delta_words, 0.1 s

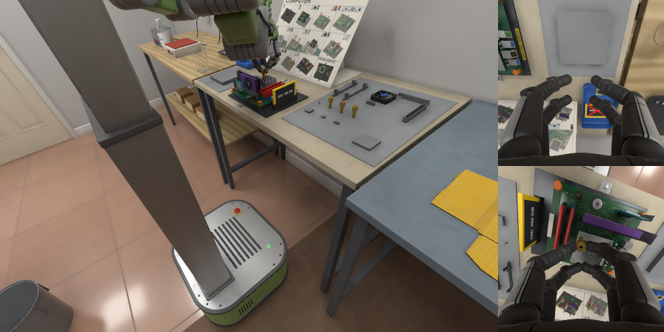R 26 282 839, 0 100 0, -79 0 61, 9, tips 18 -12 146, 18 13 146, -18 6 143, -18 -5 143. L -91 241 1114, 0 100 0, -56 0 83, 28, tips 18 22 146, 18 -22 147, -18 -23 147, -18 22 146. Base. Camera 1193, -9 66 74, 99 13 0

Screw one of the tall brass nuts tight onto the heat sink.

R down 4 close 9t500513494i500482492m500489495r500512494 L right 0 close 1i500501500m500500500r500500500 B500500500
